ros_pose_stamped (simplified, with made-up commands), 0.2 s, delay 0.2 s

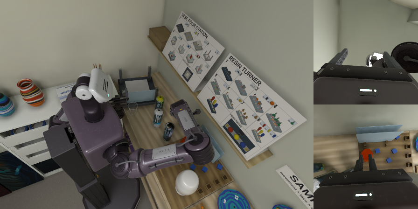R 553 -162 246, 48 -13 -87, -16 -99 6, 16. L 230 187 428, 0 0 100, -95 32 0, 110. Base. Camera -23 -463 1174, 42 47 -78, 82 -57 9
right_pose: {position: {x: 0.5533, y: -0.1625, z: 0.2461}, orientation: {x: 0.964, y: -0.070, z: 0.252, w: 0.048}}
right_gripper: {position: 0.0155}
left_pose: {position: {x: 0.2303, y: 0.1870, z: 0.4282}, orientation: {x: -0.001, y: -0.001, z: 0.582, w: 0.813}}
left_gripper: {position: 0.1100}
base: {forward: 0.0000, left: 0.0000, turn_left: 0.000}

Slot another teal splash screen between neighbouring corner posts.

right_pose: {position: {x: 0.5607, y: -0.1927, z: 0.1991}, orientation: {x: 0.969, y: 0.117, z: 0.201, w: -0.083}}
left_pose: {position: {x: 0.2303, y: 0.1838, z: 0.4286}, orientation: {x: 0.000, y: -0.001, z: 0.582, w: 0.813}}
base: {forward: -0.0002, left: 0.0002, turn_left: 0.000}
